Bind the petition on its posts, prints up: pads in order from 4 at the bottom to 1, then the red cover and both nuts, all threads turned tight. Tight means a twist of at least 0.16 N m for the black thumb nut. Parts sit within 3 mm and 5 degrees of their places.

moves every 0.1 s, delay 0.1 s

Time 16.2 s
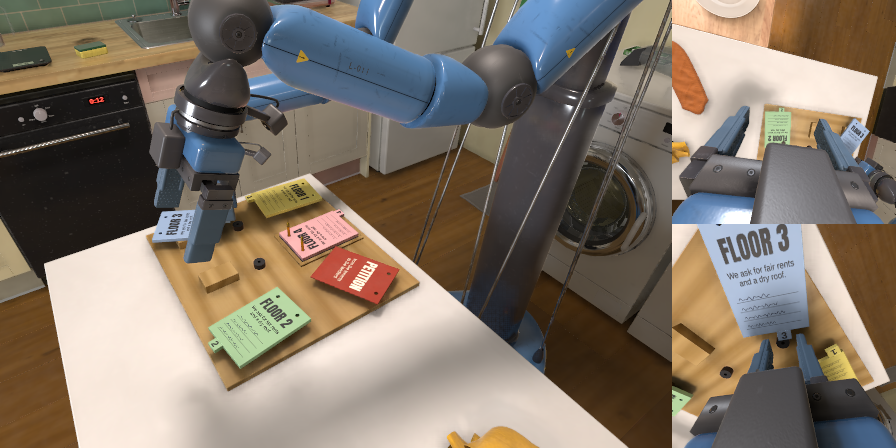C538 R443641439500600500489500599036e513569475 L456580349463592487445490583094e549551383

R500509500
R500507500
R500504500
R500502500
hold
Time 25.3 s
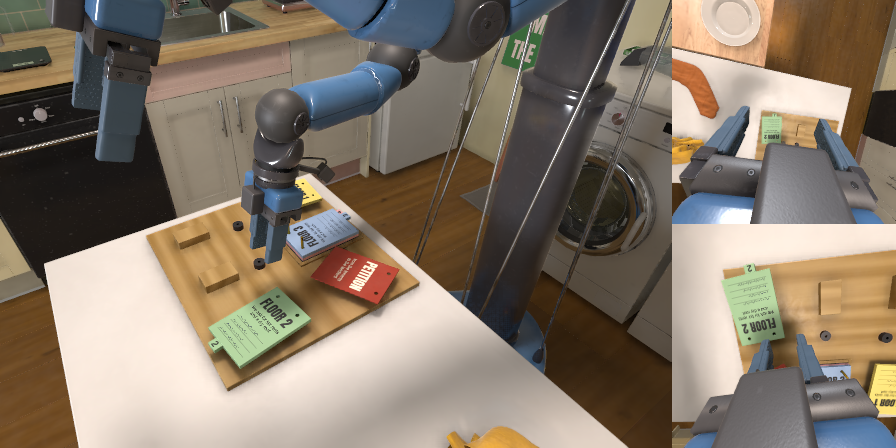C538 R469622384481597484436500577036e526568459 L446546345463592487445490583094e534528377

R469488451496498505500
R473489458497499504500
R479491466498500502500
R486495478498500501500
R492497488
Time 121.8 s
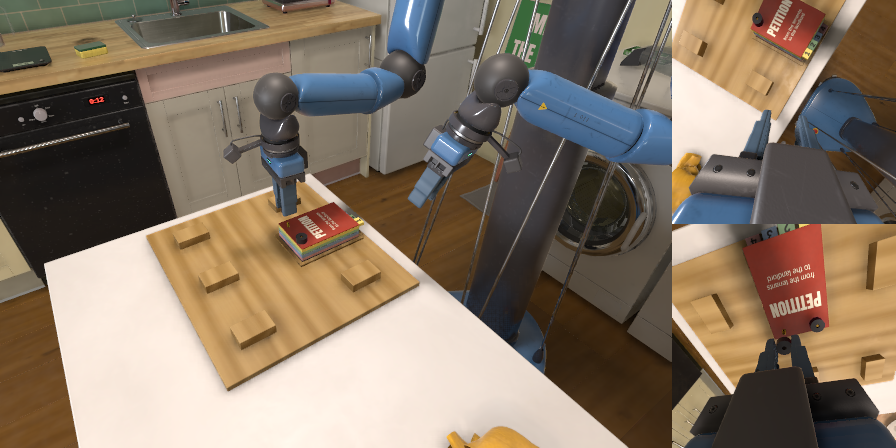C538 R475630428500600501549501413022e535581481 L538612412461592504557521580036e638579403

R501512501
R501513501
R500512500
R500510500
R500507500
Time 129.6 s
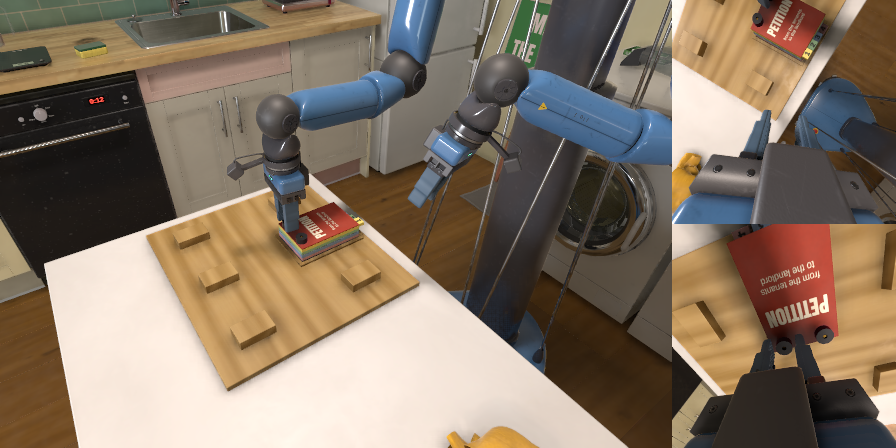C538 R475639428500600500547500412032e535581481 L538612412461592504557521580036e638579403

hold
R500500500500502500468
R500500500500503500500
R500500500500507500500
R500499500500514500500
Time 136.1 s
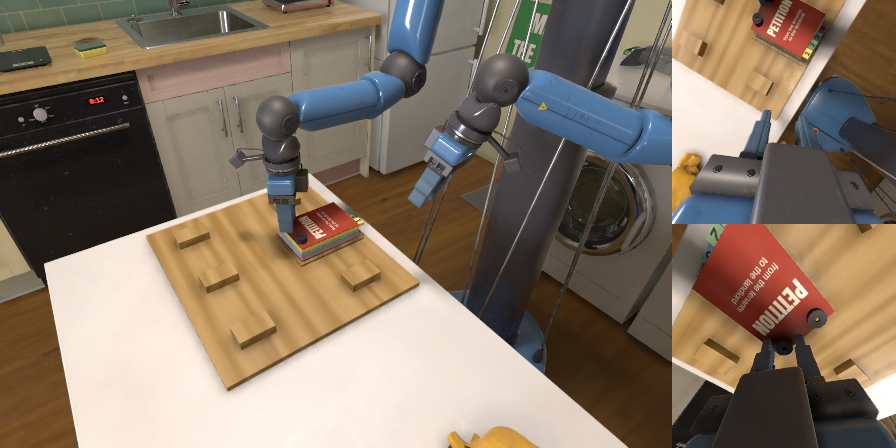C538 R475640428500600500520500402032e535581481 L538612412461592504557521580036e638579403

R501500500500467500500
hold
R500500500
R500500500500500500500
hold
R500499500500500500468
R500499500500501500500
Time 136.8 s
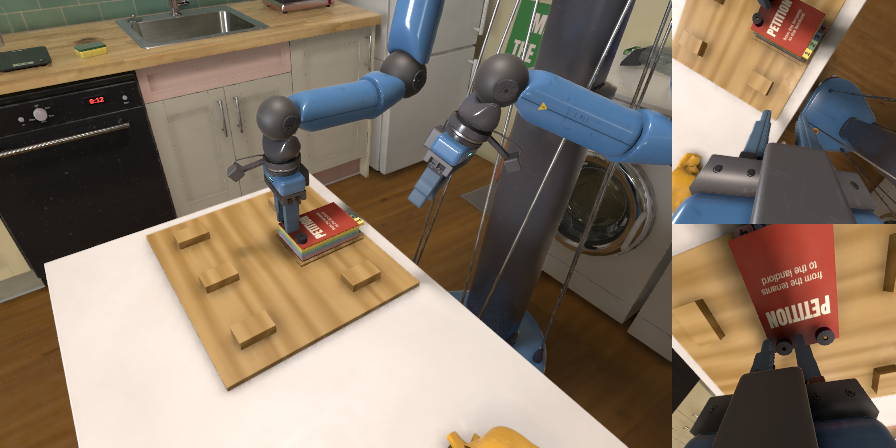C538 R475640428500600500548500412032e535581481 L538612412461592504557521580036e638579403

R500500500500503500500
R500500500500507500500
R500500500500514500500
R500500500500532500500
R500500500500549500500
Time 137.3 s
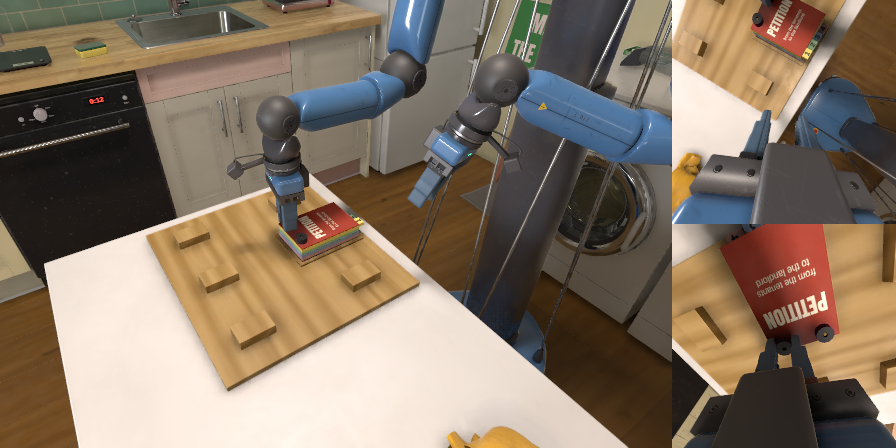C538 R475640428500600500537500407022e535581481 L538612412461592504557521580036e638579403

R500500500500555500500
R500500500500557500500
R500500500500557500500
R500500500500557500500
R500500501500557500500
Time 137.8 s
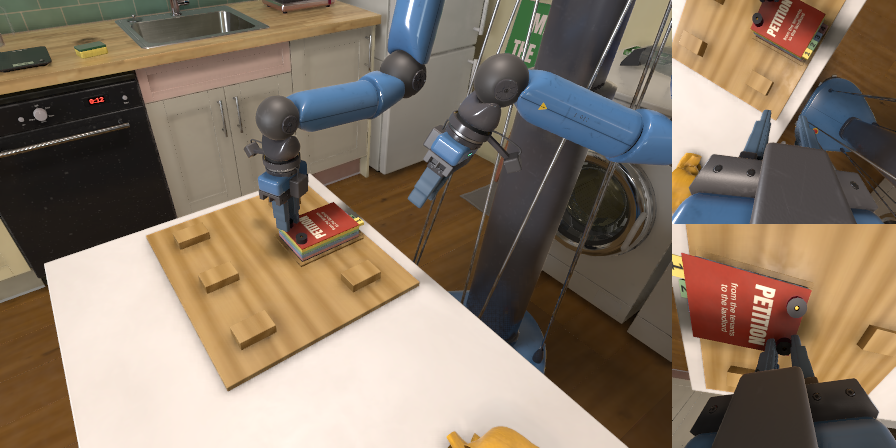C538 R475640428500600500440500420022e535581481 L538612412461592504557521580036e638579403

R500500501500557500500
R500500501500557500500
R500500500500558500500
R500500500501558500500
R500500501501557500500
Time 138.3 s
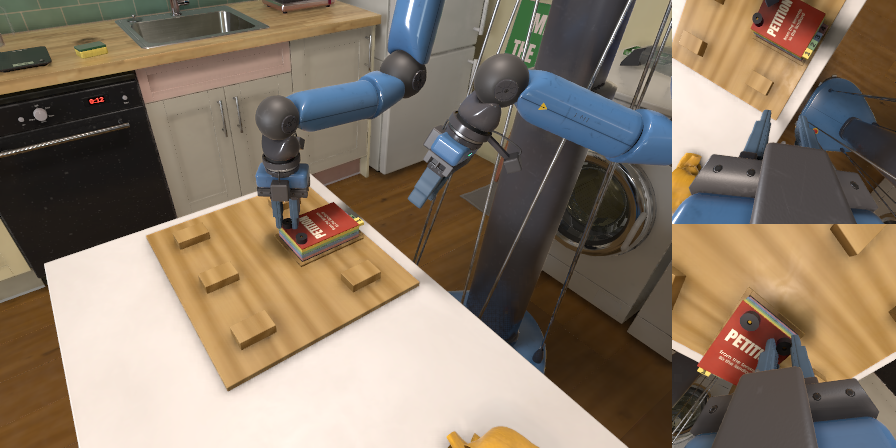C538 R475640428500600500404500529022e535581481 L538612412461592504557521580036e638579403

R500500501500557500500
R500500501501557500500
R501500500501557500500
R501500500501557500500
R501500500501557500500
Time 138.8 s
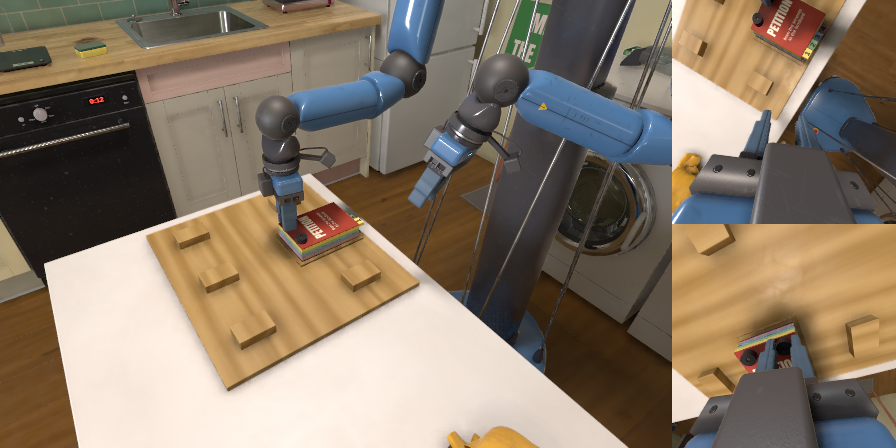C538 R475640428500600500482500598022e535581481 L538612412461592504557521580036e638579403

R501500500501557500500
R501500500501557500500
R500500500501558500500
R500500500501557500500
R500500500500557500500
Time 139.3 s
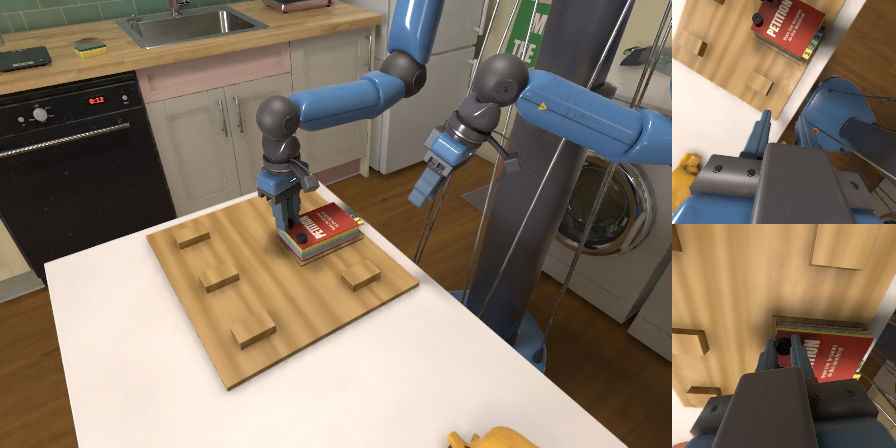C538 R475640428500600500572500569022e535581481 L538612412461592504557521580036e638579403

R500500500500557500500
R500500500500557500500
R500500500500557500500
R500500500500554500500
R500500500500533500500
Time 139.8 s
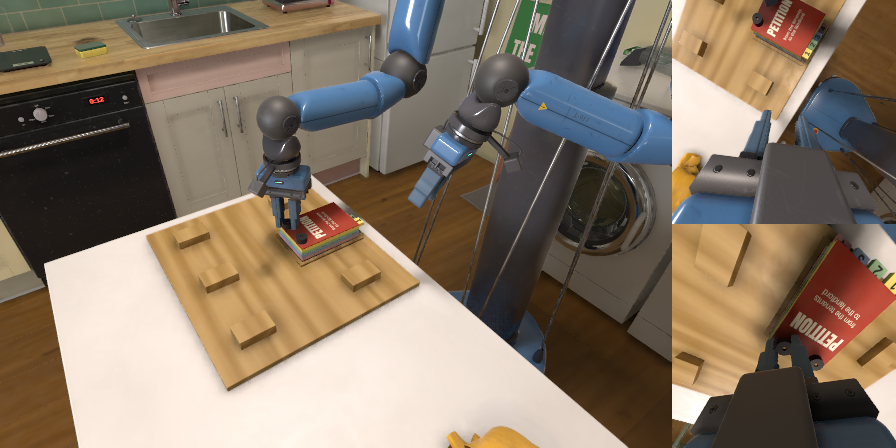C538 R475640428500600500595500467022e535581481 L538612412461592504557521580036e638579403

R500500500500511500500
hold
hold
R500500500500499500511
R500500500500497500500
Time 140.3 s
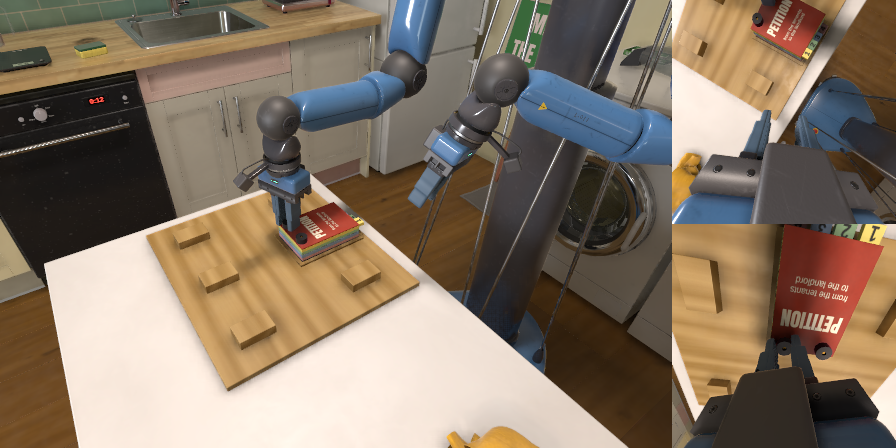C538 R475640428500600500581500441022e535581481 L538612412461592504557521580036e638579403

R500500500500492500500
R500500500500486500500
R500500500500469500500
R500500500500451500500
R500500500500444499500
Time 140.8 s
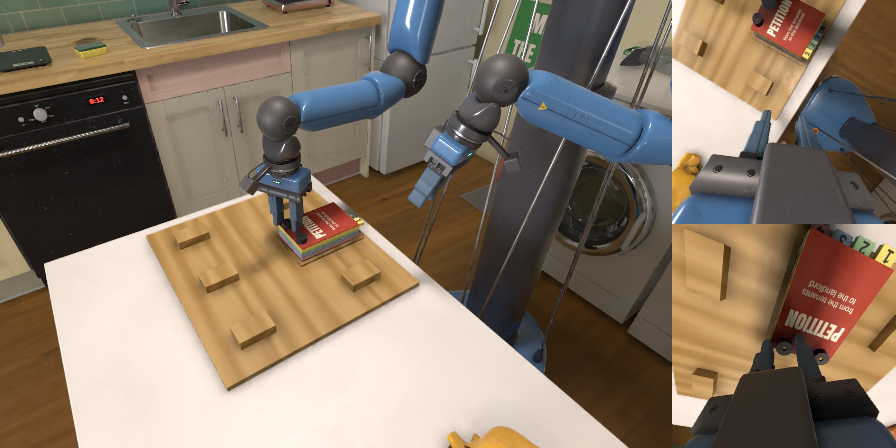C538 R475640428500600500594500466033e535581481 L538612412461592504557521580036e638579403

R500500500500443499500
R500499500500443500500
R500499500500443500500
R500500500500443500500
R500500500500443500500
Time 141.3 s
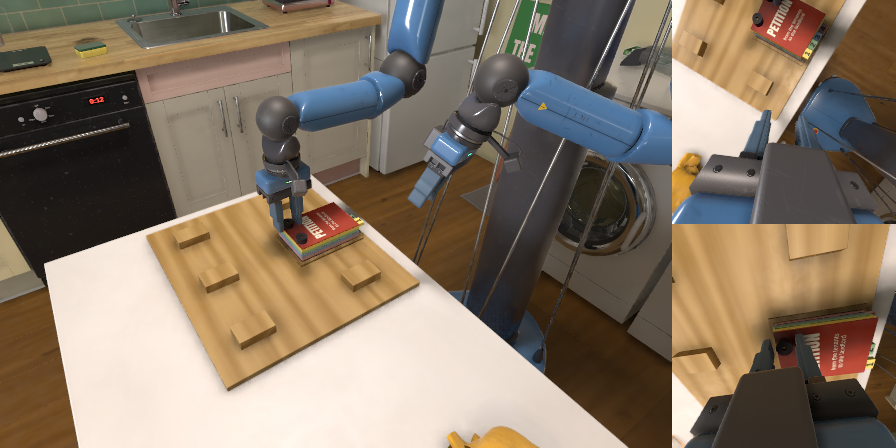C538 R475640428500600500574500567033e535581481 L538612412461592504557521580036e638579403

R501500500500443500500
R500499500500443500500
R500499500500443500500
R500500500500443500500
R500500500500443499500
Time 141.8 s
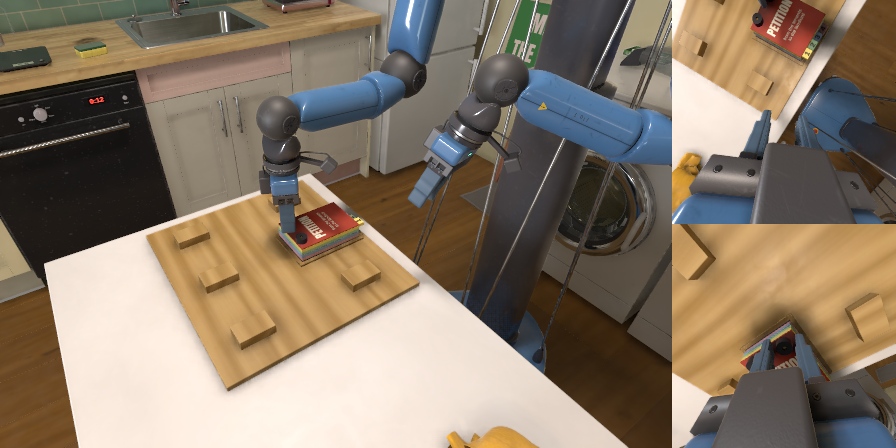C538 R475640428500600500474500596033e535581481 L538612412461592504557521580036e638579403

R500500500500443499500
R500500500500443500500
R500500500500443500500
R500499500500443500500
R500499500500443500500
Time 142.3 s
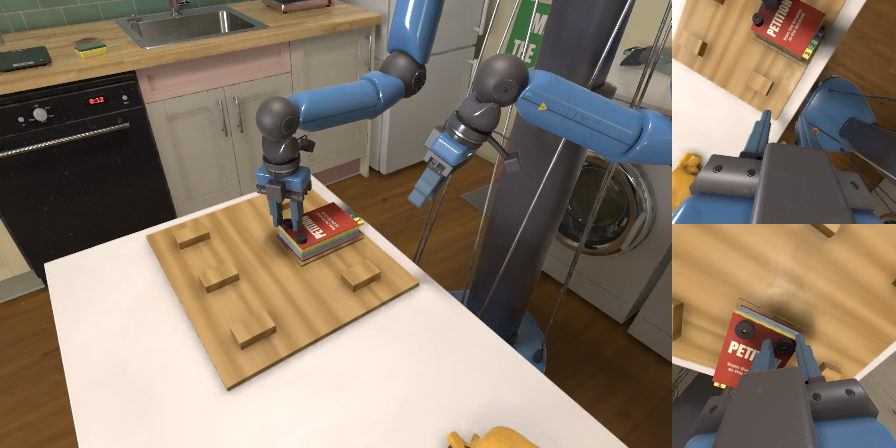C538 R475640428500600500402500520033e535581481 L538612412461592504557521580036e638579403

R500500500500443500500
R500500500500442500500
R500500500500442500500
R500500500500443500500
R501500501500443500500
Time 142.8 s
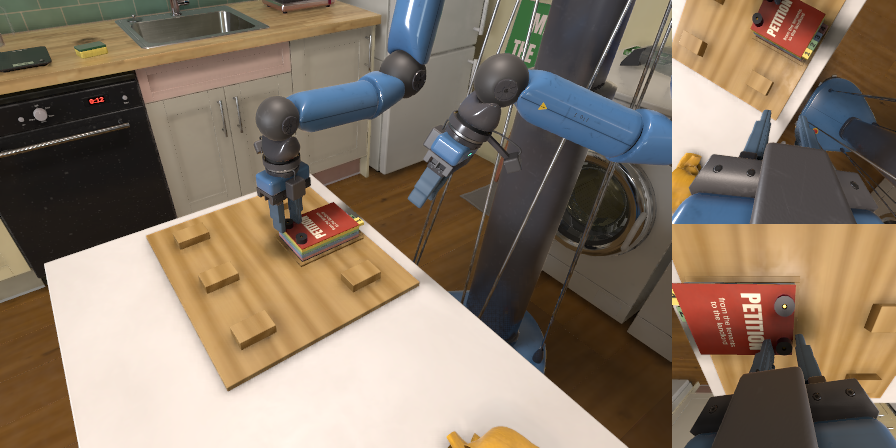C538 R475640428500600500438500422033e535581481 L538612412461592504557521580036e638579403

R501499501500443500500
R500499500500443500500
R500500500500447499500
R500500500500467499500
hold
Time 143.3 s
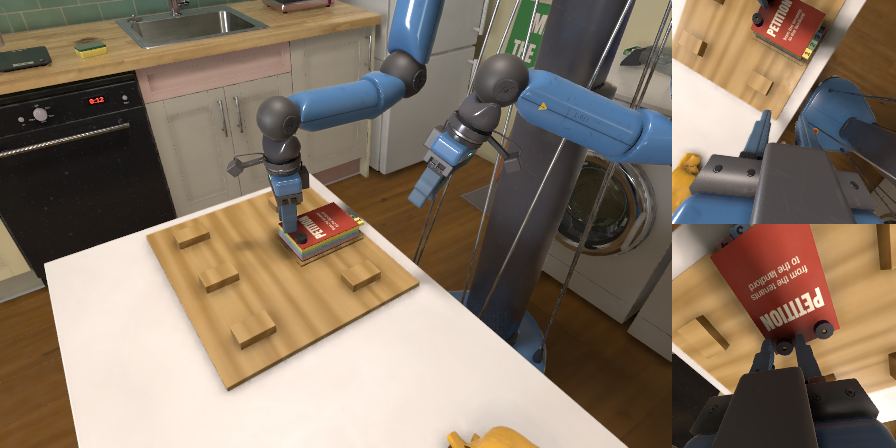C538 R475640428500600501539500408033e535581481 L538612412461592504557521580036e638579403

hold
hold
R500500500500501501467
R500500500500503500500
R500500500500507500500
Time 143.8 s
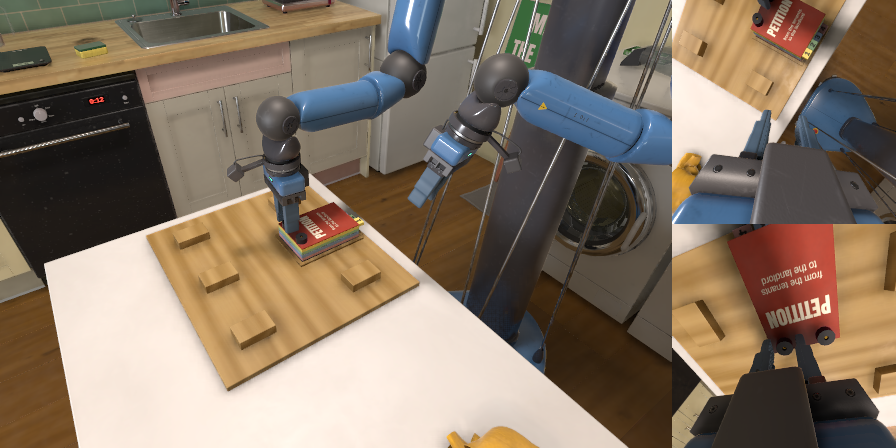C538 R475640428500600501547501412033e535581481 L538612412461592504557521580036e638579403

R500500500500514500500
R500500500500532500500
R500500500500549500500
R500500500500555500500
R500500500500557500500
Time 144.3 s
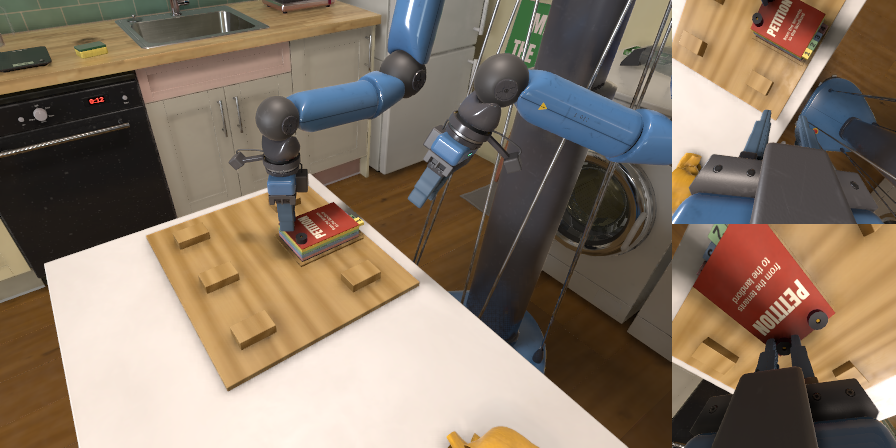C538 R475640428500600500490500401022e535581481 L538612412461592504557521580036e638579403

R500500500500557501500
R500500500500557501500
R500500500500557500500
R500500500500557500500
R500500500500557500500
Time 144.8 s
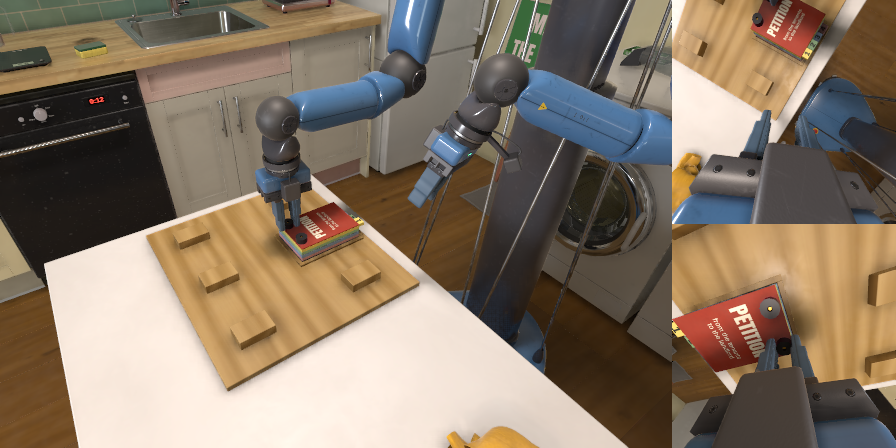C538 R475640428500600500403500474022e535581481 L538612412461592504557521580036e638579403

R500500500500557500500
R500500501501557500500
R500500501501557500500
R500500500500557500500
R500500500501557500500
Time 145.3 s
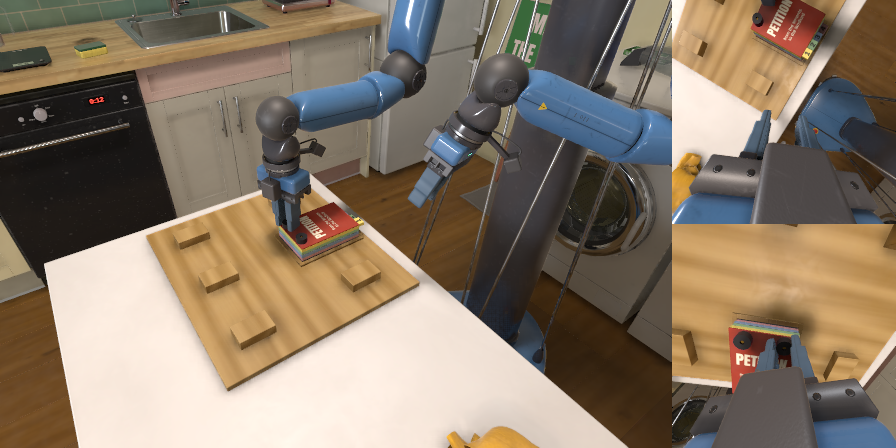C538 R475640428500600500425500566022e535581481 L538612412461592504557521580036e638579403

R500500500501557500500
R501500500500558500500
R501500500500558500500
R501500500501557500500
R500500500501557500500
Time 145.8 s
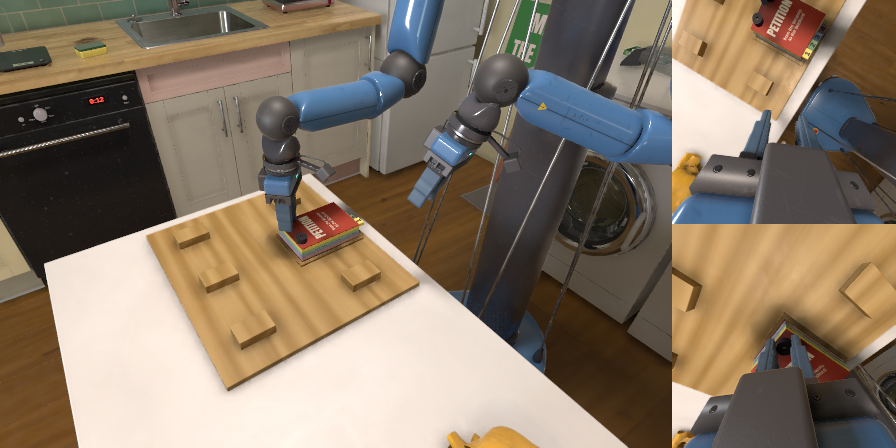C538 R475640428500600500526500597022e535581481 L537612412461592504557521580036e638579403

R500500500500557500500
R500500500500557500500
R500500500501557500500
R500500500500557500500
R500500500500557500500
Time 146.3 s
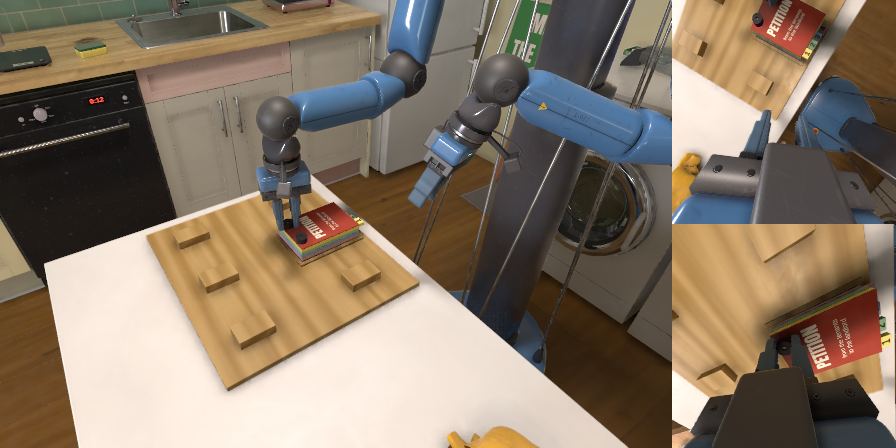C538 R475640428500600500600500510022e535581481 L538612412461592504557521580036e638579403

R500500500500557500500
R500500500500553500500
R500500500500533500500
R500500500500511500500
hold
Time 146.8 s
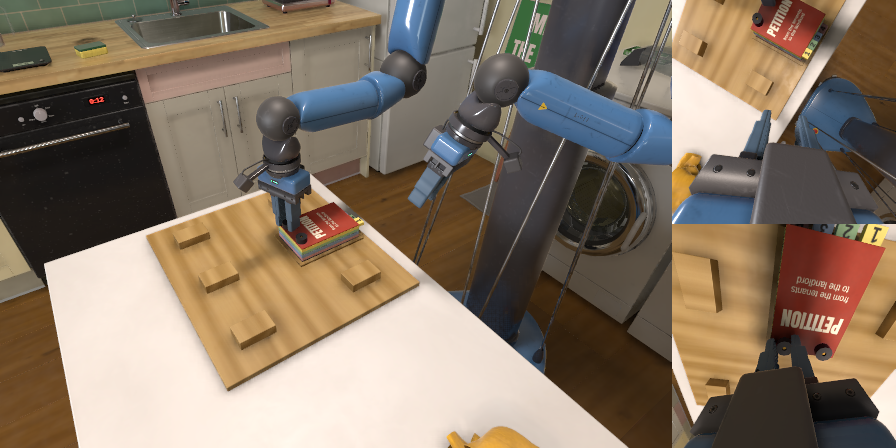C538 R475640428500600500581500441022e535581481 L538612412461592504557521580036e638579403

hold
R500500500500499500510
R500500500500497500500
R500500500500493500500
R500500500500486500500
R500500500500468500500
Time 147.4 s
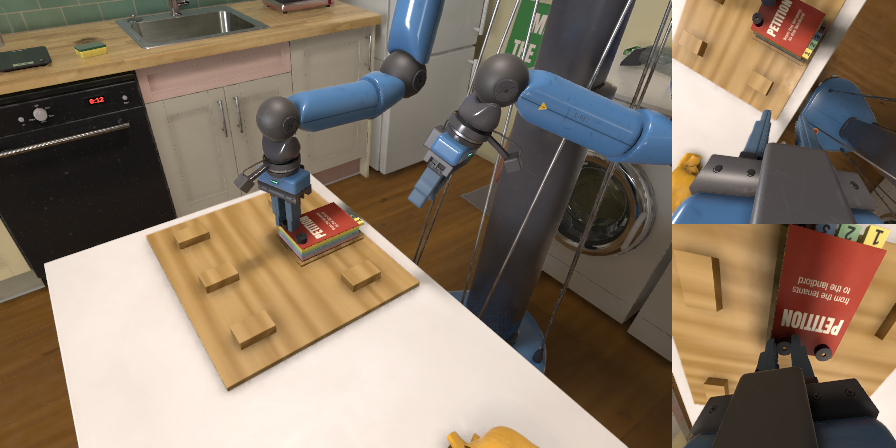C538 R475640428500600500584500445022e535581481 L538612412461592504557521580036e638579403

R500500500500451500500
R500500500500445500500
R500500500500443500500
R500500500500443500500
R501500500500443500500
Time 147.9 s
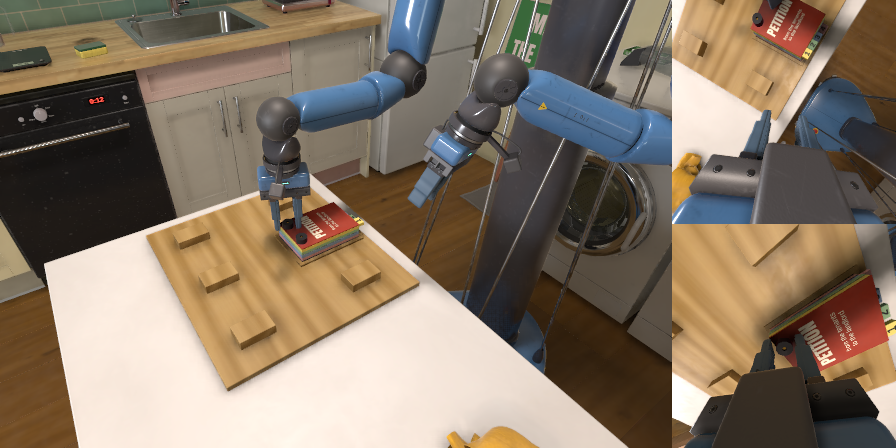C538 R475640428500600500596500529032e535581481 L538612412461592504557521580036e638579403

R501500500500443499500
R500499500500443499500
R499499500500443500500
R500500500500443500500
R500500500500443500500
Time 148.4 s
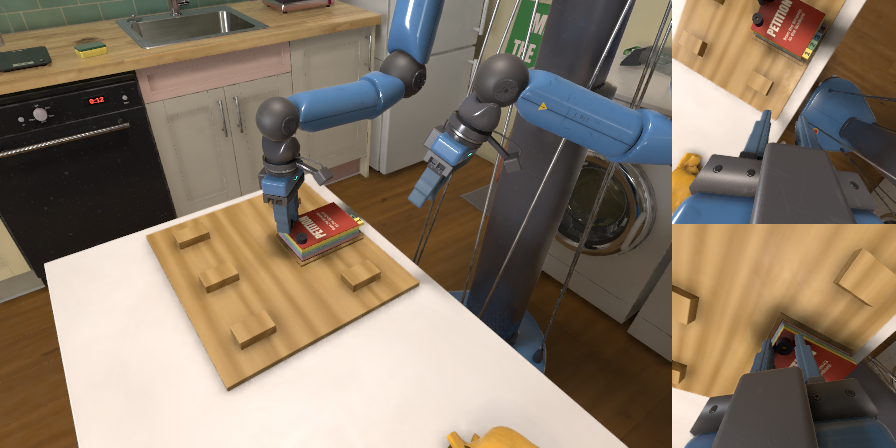C538 R475640428500600500518500598032e535581481 L538612412461592504557521580036e638579403

R500500500500442500500
R500499500500443500500
R500500500500443500500
R500500500500443500500
R500500501500443500500
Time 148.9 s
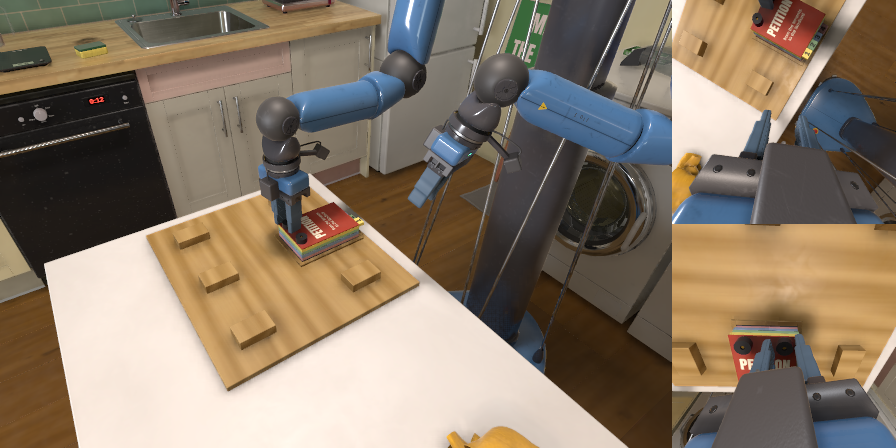C538 R475640428500600500420500560032e535581481 L538612412461592504557521580036e638579403

R500499500500443500500
R500499500500443500500
R500500500500443500500
R501500500500443500500
R501500500500443500500
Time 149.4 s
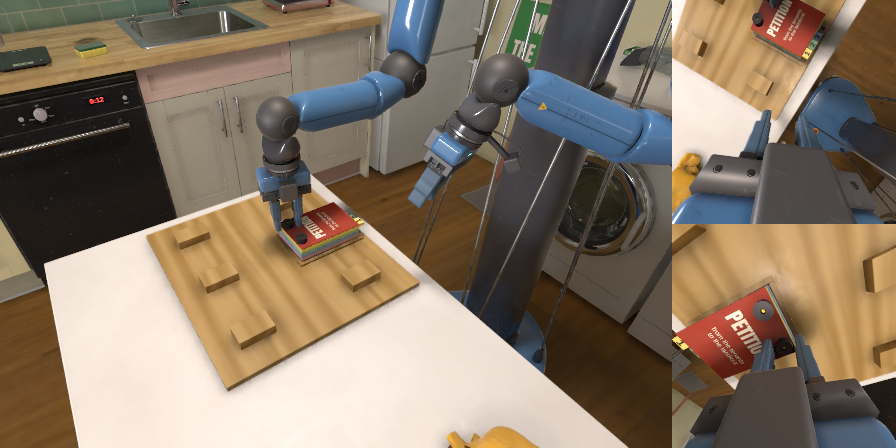C538 R475640428500600500410500456032e535581481 L538612412461592504557521580036e638579403

R500500500500442500500
R500500500500443500500
R500499500500443500500
R500499500500443500500
R500500500500447500500
